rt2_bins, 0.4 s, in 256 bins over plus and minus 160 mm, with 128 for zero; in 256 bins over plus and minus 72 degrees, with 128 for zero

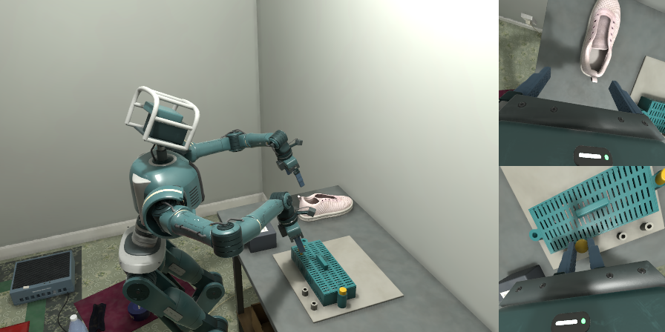R 493 -248 129, 33 -1 -94, 4 -100 2, 22. L 556 153 184, 35 9 -93, 26 -97 1, 110. Base. Camera 205 -1525 1133, 8 88 -46, 99 -11 -4

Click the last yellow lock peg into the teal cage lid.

0 134 195 118 127 128 141 255 128 128 128 128 128 128 0 128 128 128
